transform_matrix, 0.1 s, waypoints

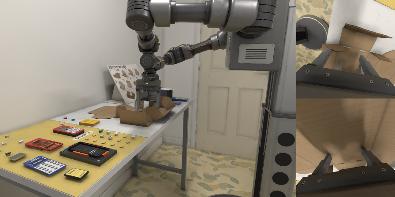R 529 41 18, 2 44 -90, -100 4 0, 90. L 482 129 92, 2 0 -100, 100 -3 2, 88. Base. Camera 186 1013 308, 31 -93 -20, -95 -32 0
right matrix: -0.031 -0.999 0.018 0.529 -0.896 0.036 0.442 0.041 -0.443 -0.003 -0.897 0.018; gripper: 0.090
left matrix: 0.030 0.999 0.023 0.482 1.000 -0.030 0.002 0.129 0.003 0.023 -1.000 0.092; gripper: 0.088
base: 0.000 0.000 0.000

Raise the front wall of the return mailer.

right matrix: -0.012 -1.000 0.010 0.529 -0.900 0.015 0.436 0.042 -0.436 -0.004 -0.900 0.010
left matrix: 0.030 0.998 0.054 0.514 1.000 -0.030 0.000 0.133 0.001 0.054 -0.999 0.079; gripper: 0.087
base: 0.000 0.000 -0.001
